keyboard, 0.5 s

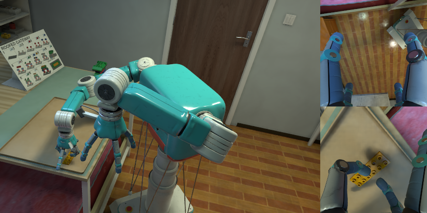R -309 908 865, 0 100 0, -99 0 17, 18, tips 0 -16 111, 95 0 110, 0 16 111, -95 0 110. L -73 523 529, 0 100 -1, -47 0 88, 126, tips 0 73 123, 73 0 123, 0 -73 123, -73 0 123. Base. Camera 1702, 8 55 83, 99 -14 0

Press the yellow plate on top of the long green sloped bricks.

R> f21
